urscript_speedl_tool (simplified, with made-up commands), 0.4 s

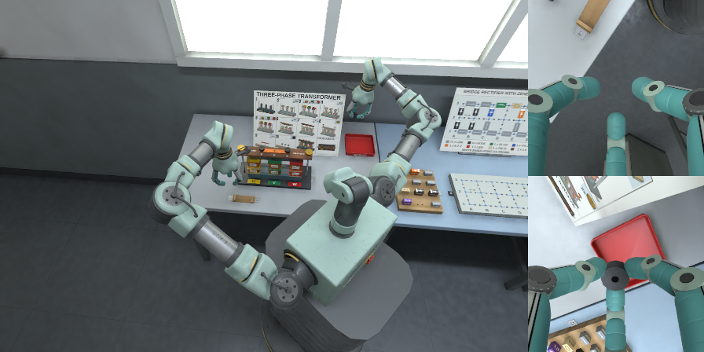R 380 965 1040, -11 99 1, 89 9 45, 19, tips 0 -18 146, 14 8 146, -15 8 146. L -163 926 662, 0 100 0, 86 0 -51, 33, tips 0 25 147, 21 -12 147, -21 -12 146. Base. Camera 1175, -3 81 59, 100 3 0

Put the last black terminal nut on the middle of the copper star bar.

right: speedl(in_tool([0.000, -0.255, -0.018, -0.04, -0.12, -0.79]), a=5)
right: rq_move(248)
right: set_thumb([0.000, 0.000, 0.000])
right: set_index([0.003, -0.001, 0.001])
right: set_middle([0.000, 0.000, 0.000])
left: speedl(in_tool([0.000, -0.001, 0.000, 0.00, 0.00, 0.00]), a=5)
left: rq_move(196)
left: set_thumb([0.000, 0.000, 0.000])
left: set_index([0.000, 0.000, 0.000])
left: set_middle([0.000, 0.000, 0.000])
set_base([0.000, 0.000, 0.000])
